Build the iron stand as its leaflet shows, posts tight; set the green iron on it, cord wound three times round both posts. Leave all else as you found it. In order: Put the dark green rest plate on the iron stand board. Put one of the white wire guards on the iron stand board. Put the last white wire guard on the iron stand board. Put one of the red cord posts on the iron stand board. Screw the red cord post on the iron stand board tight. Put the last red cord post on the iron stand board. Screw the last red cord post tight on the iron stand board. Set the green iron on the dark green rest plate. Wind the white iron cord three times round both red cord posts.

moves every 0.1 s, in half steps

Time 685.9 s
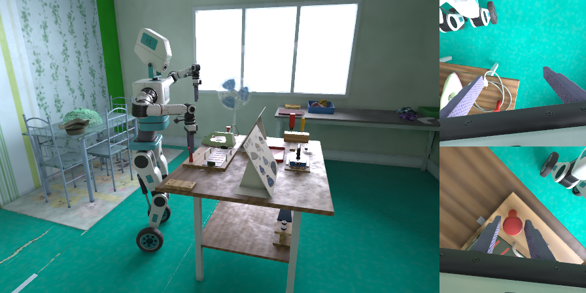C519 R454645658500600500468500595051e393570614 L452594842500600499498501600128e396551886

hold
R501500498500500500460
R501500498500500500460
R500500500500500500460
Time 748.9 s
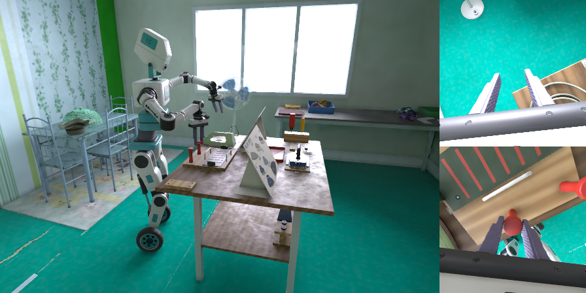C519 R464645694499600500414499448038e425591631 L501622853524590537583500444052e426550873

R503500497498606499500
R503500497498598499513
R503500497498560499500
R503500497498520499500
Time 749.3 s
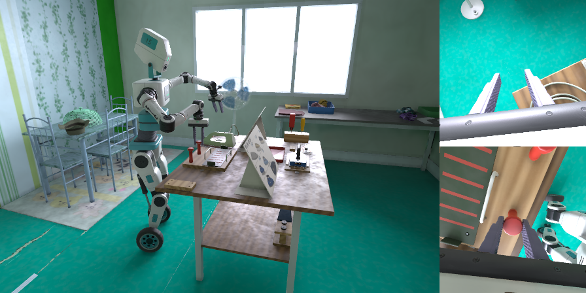C519 R464645694499600501401499512038e425594632 L501622853524590537583500444052e426550873

hold
hold
R499500502500500500500
R500500500500492500500
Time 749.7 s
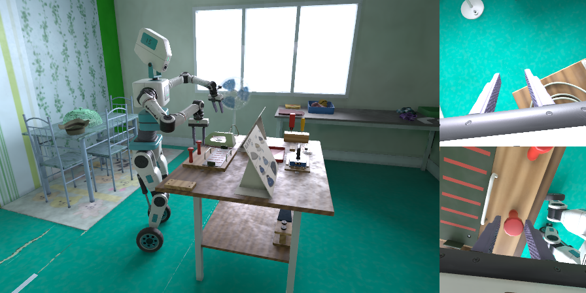C519 R465645694500600500401500512051e425594632 L501622853524590537583500444052e426550873

R500500500500456500500
R500500500500416500500
R500500500500398500500e502484494
R498500499500396500500
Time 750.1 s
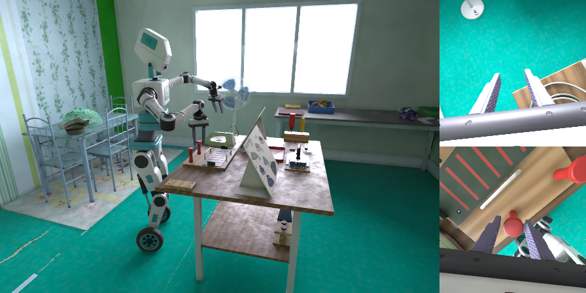C519 R465645693500600500412500452051e425592631 L501622853524590537583500444052e426550873

R500498500502396501500
R500500500502396501500
R500500500501396498500
R499500502501394498500
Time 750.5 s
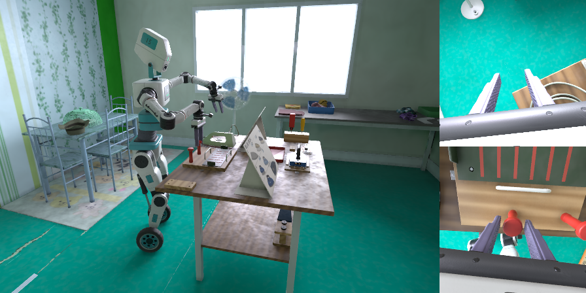C519 R465645693500600500464500407051e426589630 L501622853524590537583500444052e426550873

R500500500500394500500
R501500498500396500500
R500500500500396500500
R500500500502396501500
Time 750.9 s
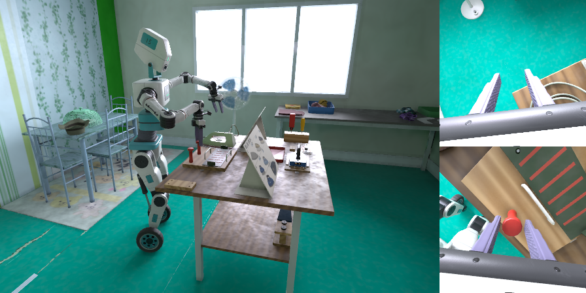C519 R465645694500600500551500414051e426588630 L501622853524590537583500444052e426550873

R500500500502396501500
R500500500501396498500
R499500502501396498500
R500500500500396500500
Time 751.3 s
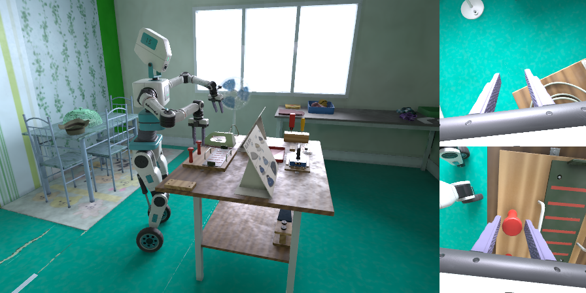C519 R465645694500600500597500476051e426586629 L501622853524590537583500444052e426550873

R500500500500394500500
R500500500500394500500e503484497
R500500500500396500500
R500500500500396500500
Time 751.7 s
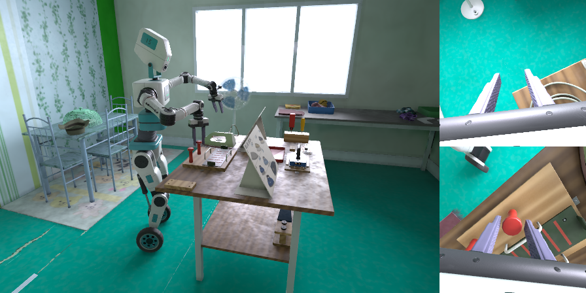C519 R465645694500600500585500553051e427584629 L501622853524590537583500444052e426550873

R500500500500396500500
R500498500500396500500
R501500498500396500500
R501500498500396500500
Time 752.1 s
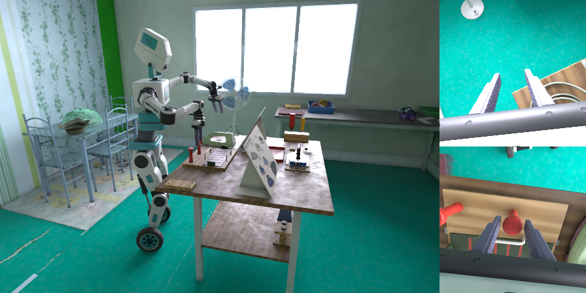C519 R465645693500600500521500598051e427583629 L501622853524590537583500444052e426550873

R500500500500396500500
R500500500500396500500
R500500500500396500500
R500500500500402500500
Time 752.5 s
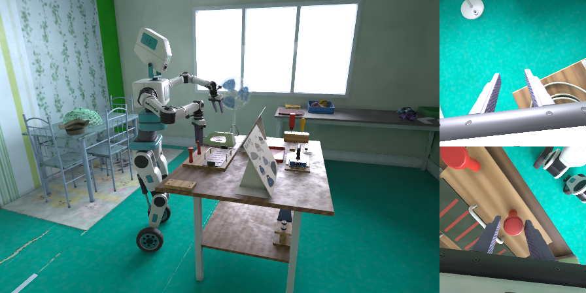C519 R465645693500600500445500584051e427582629 L501622853524590537583500444052e426550873

R500500500500440500500
R500500500500480500500
hold
R500500500500500500460
R500500500500500500460
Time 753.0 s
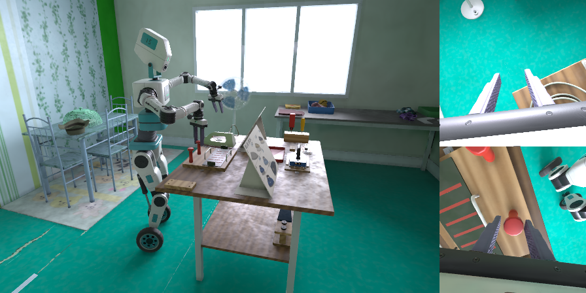C519 R465645693500600500431500572051e427581629 L501622853524590537583500444052e426550873

R500500500500500500460
hold
R501500498500500500490
R501500498500500500490
R501500498500502500490
hold
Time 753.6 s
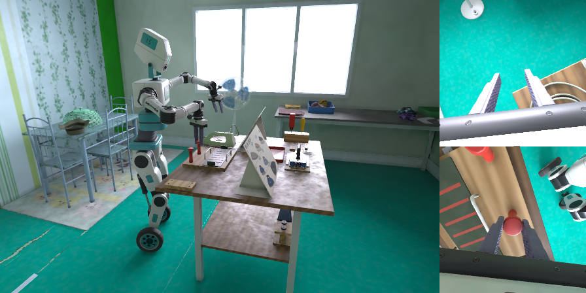C519 R465645694500600501431499573038e427581629 L501622853524590537583500444052e426550873

hold
hold
hold
R501500498500544500500
R501500498500588500500
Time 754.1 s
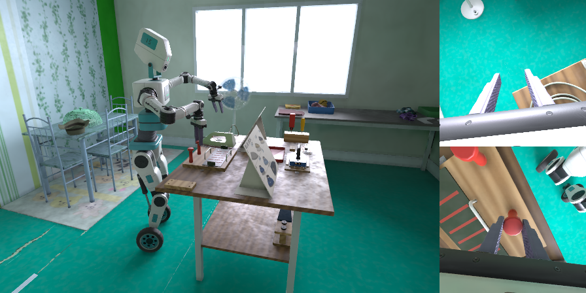C519 R465645694500600501441499581038e427582629 L501622853524590537583500444052e426550873

R501500498499604502500
R501500498499606502500
R501500498499604502500e500500500
R500500500497604501500
